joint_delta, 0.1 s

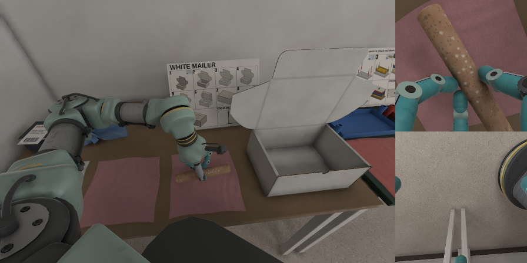R joints 78 24 80 118 40 139 -104, 172 -585 117, 0 0 -100, 0 100 0, 142, tips 0 -82 147, 71 41 147, -71 41 147. L joints 72 58 -73 134 -133 100 -95, 396 199 76, 17 -22 -96, -76 -65 1, 22, tips 0 31 147, 7 -9 143, -12 -8 144. Torso joints 307. Base. Head 30 42. Camera 97 41 549, 64 37 -67, 50 -87 0

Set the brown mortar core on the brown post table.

L493470481517478497497485t500479491i501516496m499512498 B500500500
